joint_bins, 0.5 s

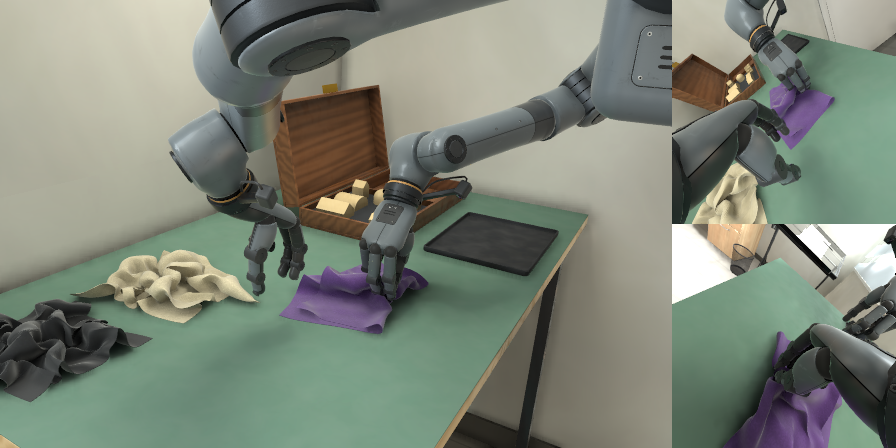R joints 24 43 -63 110 59 -49 -32, 392 -24 813, -1 -2 -100, 2 100 -2, 0, tips 17 42 122, 24 56 125, 6 53 123, -14 42 57. L joints 52 62 -76 101 107 -44 -60, 491 151 873, -2 1 -100, 3 100 1, 50, tips 17 -14 124, 27 -80 125, 6 -80 125, -13 -40 67. Torso joints 761. Base. Camera 42 745 1224, 48 -81 -34, -85 -52 4

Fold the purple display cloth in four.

127 127 126 125 127 131 126 0 128 128 128 128 128 128 128 128 128 128 128 128 128 128 128 128 128 128 128 134 128 128 128 128 128 128 128 128 128 128 128 128 128 128 128 128
